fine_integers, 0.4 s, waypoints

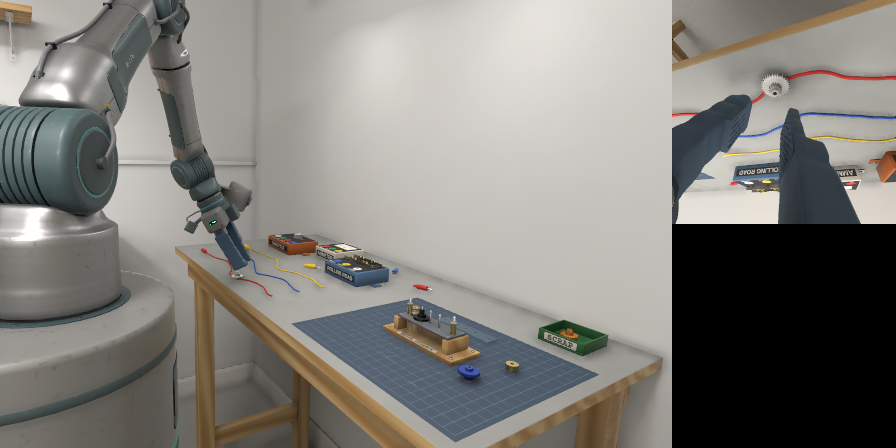R 432 423 49, 45 -13 -88, 49 87 12, 33. Base. Camera 35 -643 344, 52 84 -17, 85 -52 4
43248,42293,4885,7096,25551,-20,3345,0,0,0

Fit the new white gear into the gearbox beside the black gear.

43070,42347,1801,7191,25544,103,3345,-2,-3,2
